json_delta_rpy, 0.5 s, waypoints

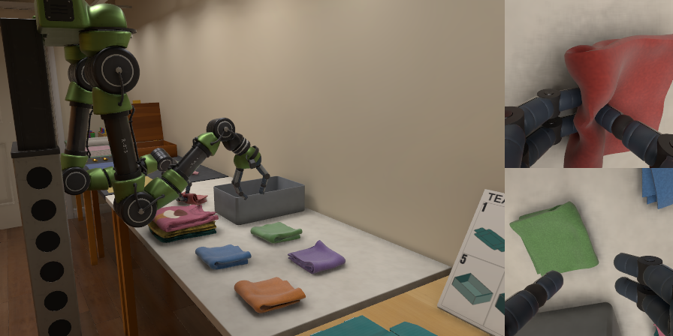R 494 -212 173, 14 0 -99, -97 18 -14, 43, tips 0 -31 145, 12 29 147, -12 30 147. L 440 326 33, 25 16 -96, 81 50 29, 6, tips 0 12 142, 12 -12 144, -12 -10 144. Base. Camera -128 -1389 538, 46 86 -21, 88 -47 -3

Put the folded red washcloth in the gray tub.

{"right": {"position": {"x": 0.2, "y": 0.2, "z": 2.7}, "rotation": {"roll": -0.1, "pitch": 0.0, "yaw": 0.4}, "grip": 0.33, "thumb": {"thumb_x": 0.0, "thumb_y": 0.1, "thumb_z": 0.0}, "index": {"index_x": 0.0, "index_y": -0.9, "index_z": 0.0}, "middle": {"middle_x": 0.0, "middle_y": -1.0, "middle_z": 0.0}}, "left": {"position": {"x": 10.1, "y": 4.5, "z": 47.5}, "rotation": {"roll": 0.0, "pitch": -0.1, "yaw": 0.0}, "grip": 0.00, "thumb": {"thumb_x": 0.0, "thumb_y": -24.0, "thumb_z": -13.1}, "index": {"index_x": 0.0, "index_y": 20.8, "index_z": -9.1}, "middle": {"middle_x": 0.0, "middle_y": 17.9, "middle_z": -8.2}}}
